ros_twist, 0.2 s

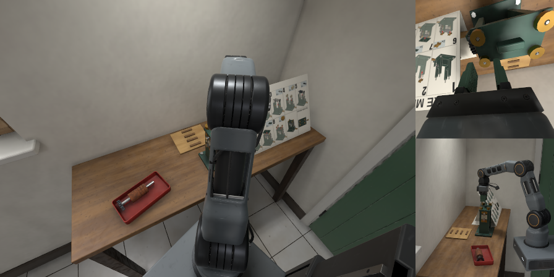R 343 -367 993, -1 0 -100, 35 94 0, 34. Base. Head -45 46. Camera -3 109 1443, 49 -49 -72, -71 -70 0

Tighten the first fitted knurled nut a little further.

twist: {linear: {x: -0.014, y: 0.003, z: 0.017}, angular: {x: -0.01, y: -0.01, z: 1.98}}
gripper: {position: 0.034}
cmd_vel: {linear: {x: 0.000, y: 0.000}, angular: {z: 0.00}}
head: {pan: 0.00, tilt: 0.00}
